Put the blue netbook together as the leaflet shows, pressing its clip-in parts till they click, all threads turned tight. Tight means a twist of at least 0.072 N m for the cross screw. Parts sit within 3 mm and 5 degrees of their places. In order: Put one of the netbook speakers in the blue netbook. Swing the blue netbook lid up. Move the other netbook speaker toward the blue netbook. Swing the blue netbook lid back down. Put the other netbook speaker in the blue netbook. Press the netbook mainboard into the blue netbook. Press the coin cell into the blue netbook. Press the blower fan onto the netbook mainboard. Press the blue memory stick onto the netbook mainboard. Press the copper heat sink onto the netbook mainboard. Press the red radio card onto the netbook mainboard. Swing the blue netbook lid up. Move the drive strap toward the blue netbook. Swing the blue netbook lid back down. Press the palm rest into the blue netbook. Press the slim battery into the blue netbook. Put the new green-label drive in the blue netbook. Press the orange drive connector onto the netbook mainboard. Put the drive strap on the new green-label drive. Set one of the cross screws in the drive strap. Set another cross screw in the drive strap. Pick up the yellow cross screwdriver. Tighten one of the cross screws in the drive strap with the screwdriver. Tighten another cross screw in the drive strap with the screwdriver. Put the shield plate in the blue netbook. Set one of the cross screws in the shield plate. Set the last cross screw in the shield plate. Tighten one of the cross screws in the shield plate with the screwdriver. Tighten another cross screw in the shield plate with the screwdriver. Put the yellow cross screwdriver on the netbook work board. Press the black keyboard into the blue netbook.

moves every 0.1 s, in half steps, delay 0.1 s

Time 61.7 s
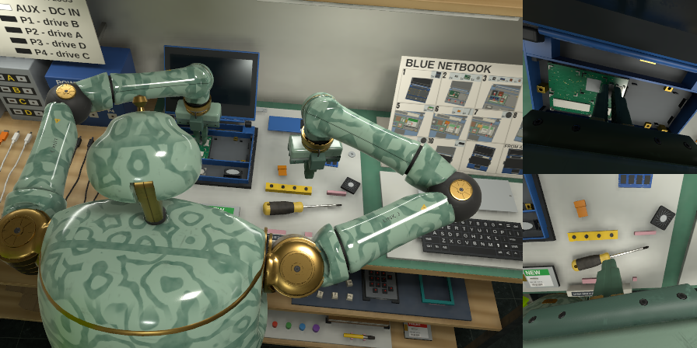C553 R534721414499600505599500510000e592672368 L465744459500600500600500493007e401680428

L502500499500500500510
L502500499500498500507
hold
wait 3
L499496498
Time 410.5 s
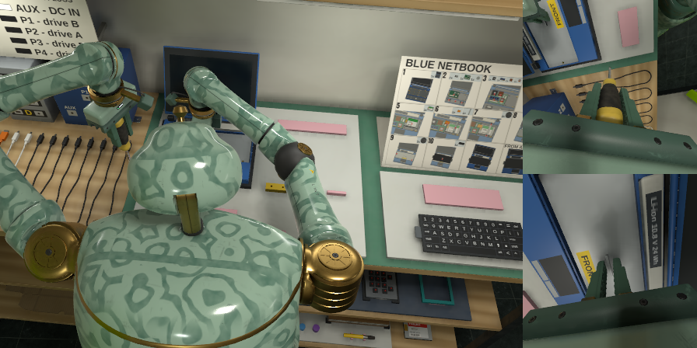C553 R468744455498600499507501600012e524706412 L427700421500600500451500413029e362664396

R499480498502500499500
R501464497
R514456491500506500500
R535460483500516500500
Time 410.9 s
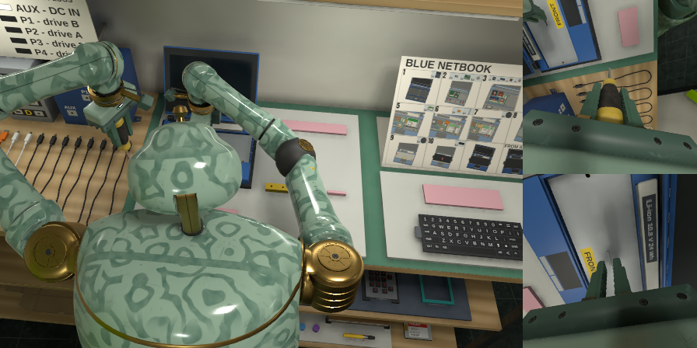C553 R468739454499600500507500600012e525704413 L427700421500600500451500413029e361664396

R562472470500532500500
R587486456500544500500
R603496447498552501500
R608498443497556499500e628488479
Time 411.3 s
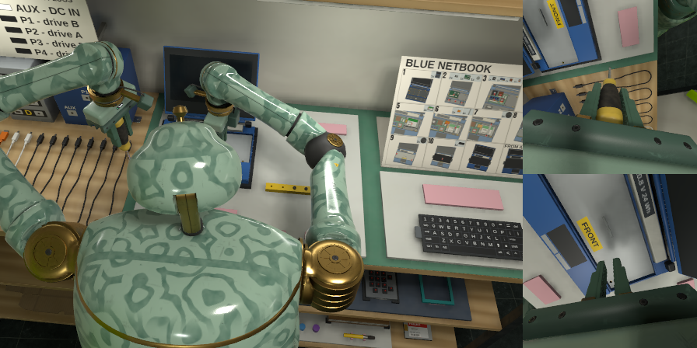C553 R485734446498600501537499593012e548698414 L427700421500600500450500413029e361665396

R610498443497556499500
R609500441496556499500
R610502443496556499500
R608500443497556499500
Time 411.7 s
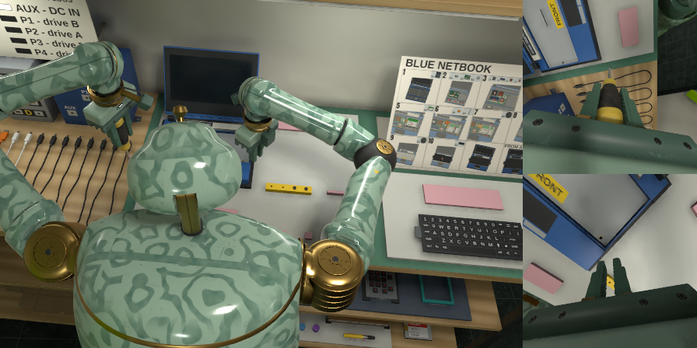C553 R505734436499600501567500574012e567696408 L427700421500600500451500413029e361664396

R599504448497552499500e592490440
R583512455497544499500
R558518470497530499500
R531518484497516499500
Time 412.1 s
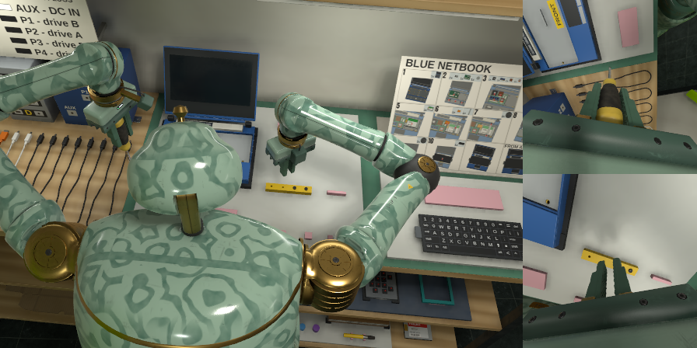C553 R525736426500600501589500546012e590694394 L427700421500600500451500413029e361664396

R511514495
hold
hold
R499498498
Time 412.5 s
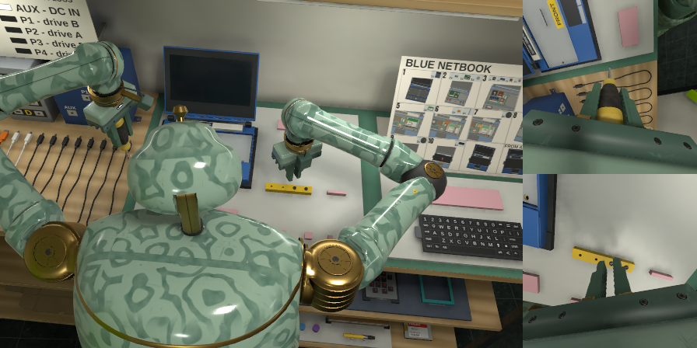C553 R527738425500600500590500543012e591695393 L427700421500600500451500413029e361664396

R499498498500500500511
R501502497
R501506496
R502514493
R505522490
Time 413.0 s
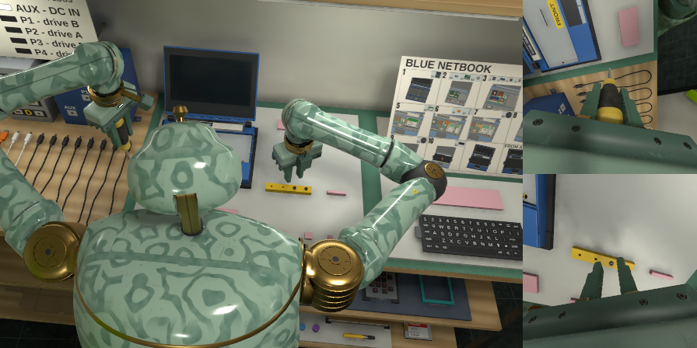C553 R527739424500600500590500543023e591696393 L427700421500600500451500413029e361664396

R505526490
R503526491
R503520495
R501512497
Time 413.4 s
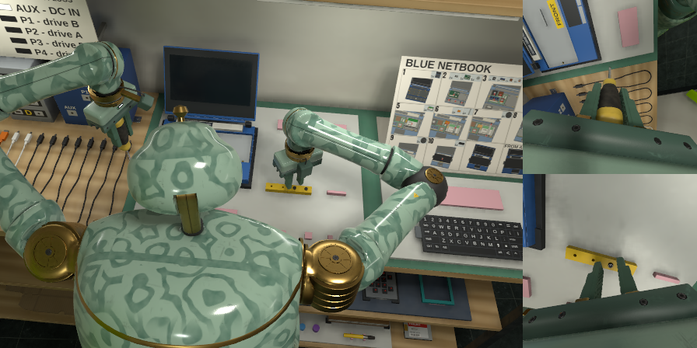C553 R528744423500600500590500543023e592698391 L427700421500600500451500413029e361664396

R499504498
R499502498
hold
hold
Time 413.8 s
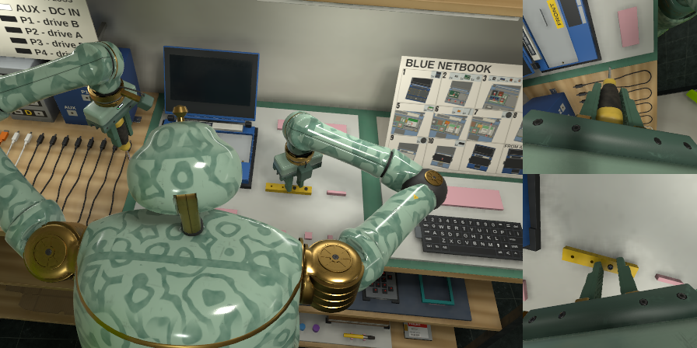C553 R528746423500600500590500543023e592700391 L427700421500600500451500413029e361664396

R500498500500500500477
hold
hold
R499500498
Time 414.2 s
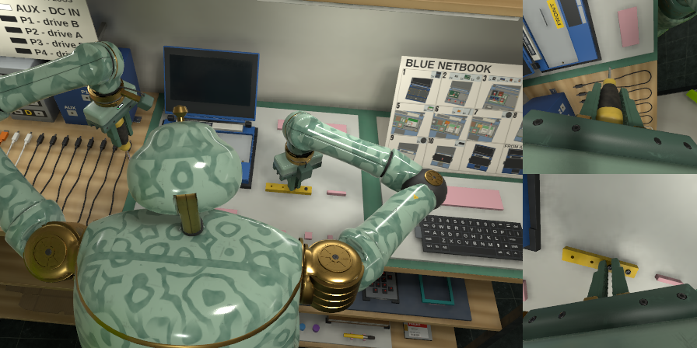C553 R528746423500600500590500543008e592700391 L427700421500600500451500413029e361664396

hold
R499492498
R499482498
R494466502500504500500
R488452508500506500500
R463454524500516500500
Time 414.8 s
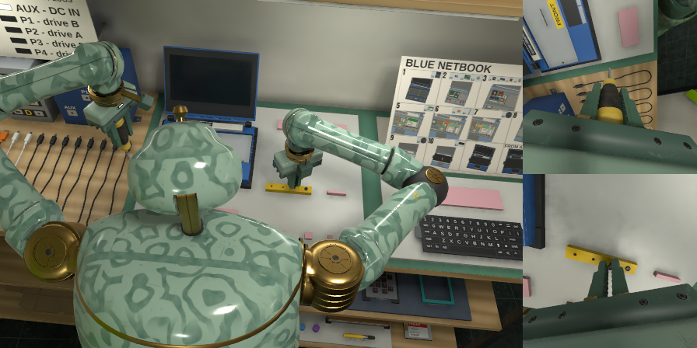C553 R527742423500600500591500542008e592697392 L427700421500600500451500413029e361664396

R431466542500530500500e438474555
R405482559501542502500
R390494570501548502500
R393504567501546502500
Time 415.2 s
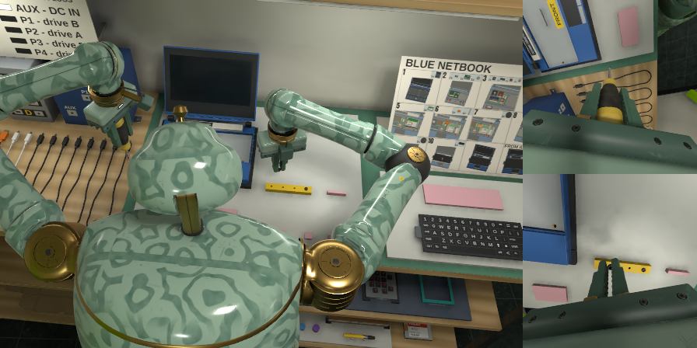C553 R511735433500600499598500519008e573689406 L427700421500600500451500413029e362664396

R410512555503540501500
R439518540503528501500
R469520520503514501500
R489516505
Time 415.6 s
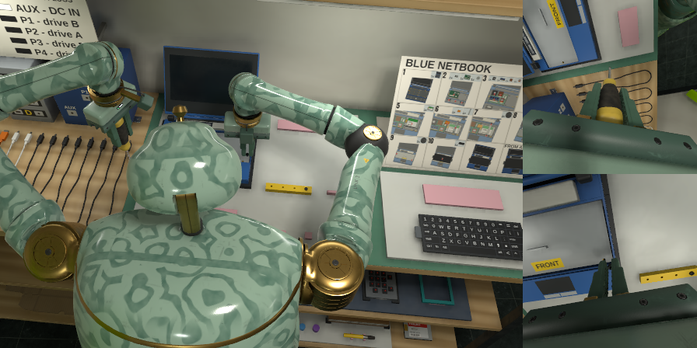C553 R495738444501600499600499494007e559689412 L427700421500600500451500413029e362664396

R498508501503502501500
hold
hold
hold
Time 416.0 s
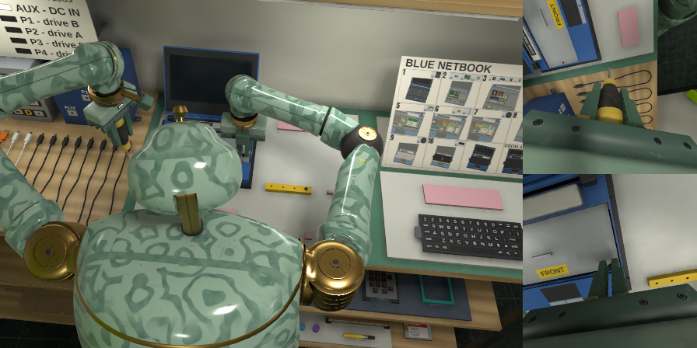C553 R494740444500600500600500493007e559690412 L427700421500600500451500413029e361664396

R501500496
R500500494
R500500492
R499500490e502508499
R500502492
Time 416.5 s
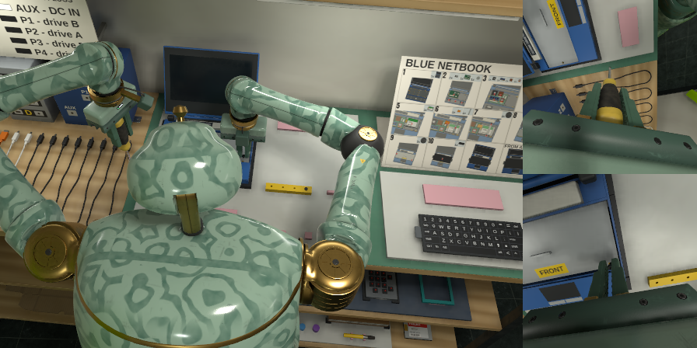C553 R494740443500600500600500493007e559690411 L427700421500600500451500413029e361664396

R499506496
R500508500
R500510500
R500508500
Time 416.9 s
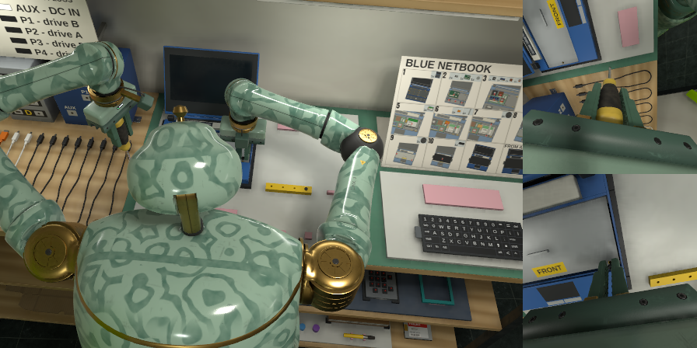C553 R494741442500600500600500493007e560691411 L427700421500600500451500413029e361664396

R499506498
R499504498
R501504497
R500504500
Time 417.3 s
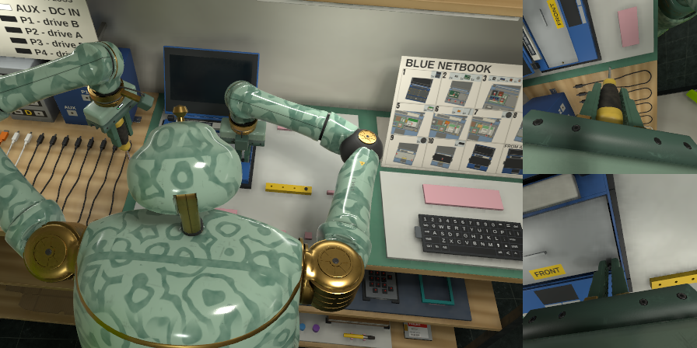C553 R494743442500600500600500493007e560693411 L427700421500600500451500413029e361664396

R500504500
R500504500
R500506500
R500508500
R500500500
hold
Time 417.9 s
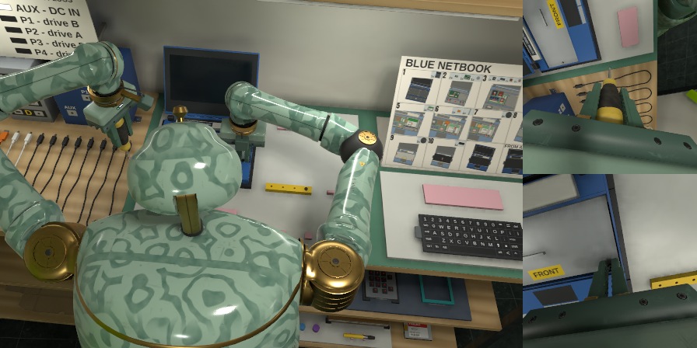C553 R494743442500600500600500493007e560693411 L427700421500600500451500413029e361664396

hold
hold
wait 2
R500500500500500500510
R500500500500500500505
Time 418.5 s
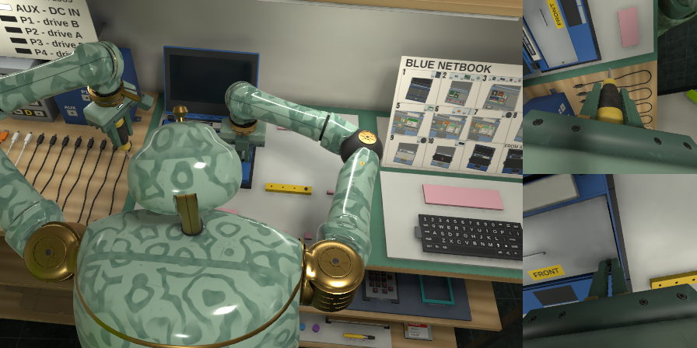C553 R494743442500600500600500493007e560693411 L427700421500600500451500413029e361664396

hold
hold
R499496498
R499492498
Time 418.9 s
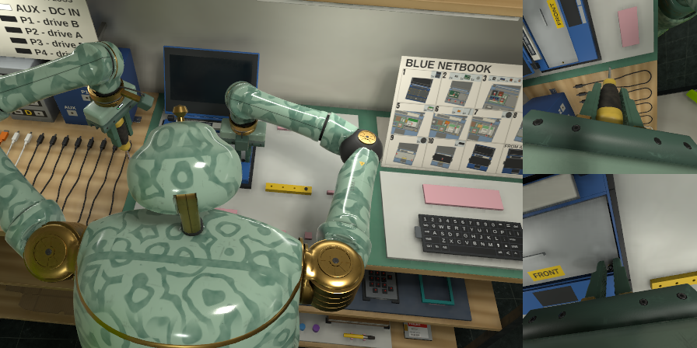C553 R494743442500600500600500493012e560693411 L427700421500600500451500413029e361664396

R499484498
R499470498
R499460498
R500466500
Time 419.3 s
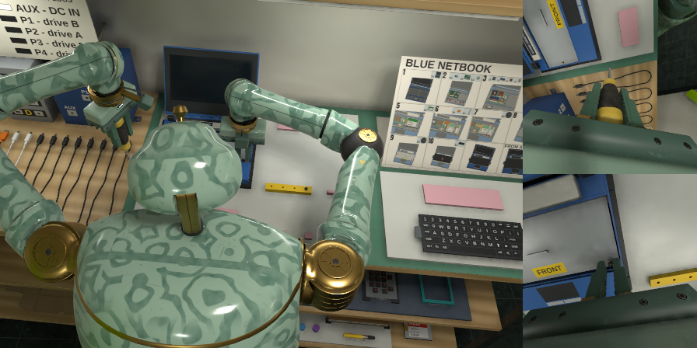C553 R494739442500600500600500493012e559689411 L427700421500600500451500413029e361664396

R502480499
hold
R499496498
hold
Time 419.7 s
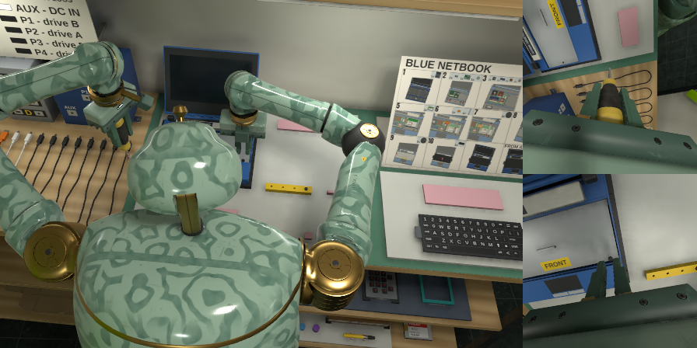C553 R494735442500600500600500493012e559687411 L427700421500600500451500413029e361664396

hold
B500501500
B500509500
B501522500
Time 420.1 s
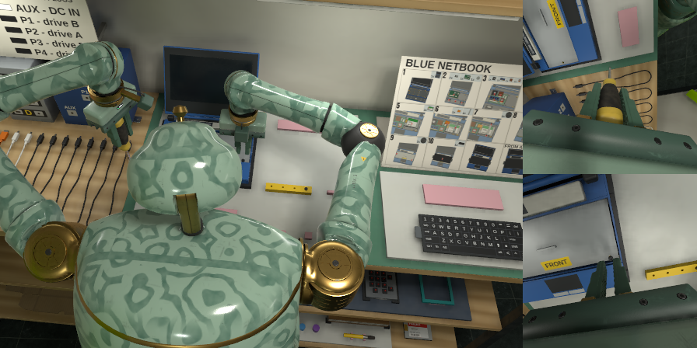C553 R494735442500600500600500493012e559687411 L427700421500600500451500413029e361664396

B502535501
R494500500 B502541502
B502539501
B501528500
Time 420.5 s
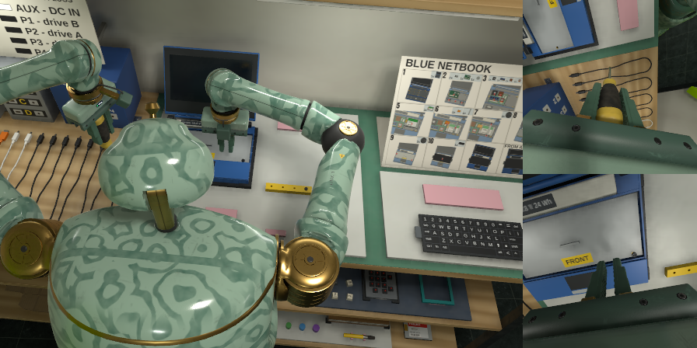C553 R481735444500600500600500493012e546687413 L414701423500600500451500413029e348664397

B501514500
hold
hold
hold
